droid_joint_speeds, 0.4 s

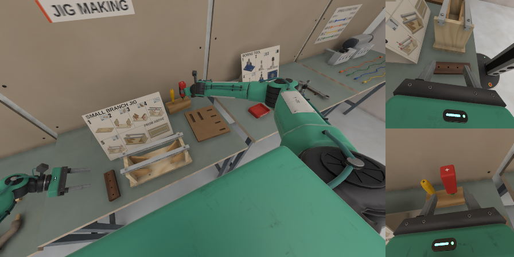R joints 72 45 -92 78 27 -31 -113, 829 -326 211, 83 7 -56, 7 -100 -2, 66. L joints 30 62 -50 87 -56 66 -96, 517 330 129, -2 -82 -58, -100 3 -1, 70. Torso joints 760. Base. Camera 124 -32 764, 55 -27 -79, -43 -90 0

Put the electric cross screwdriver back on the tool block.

done
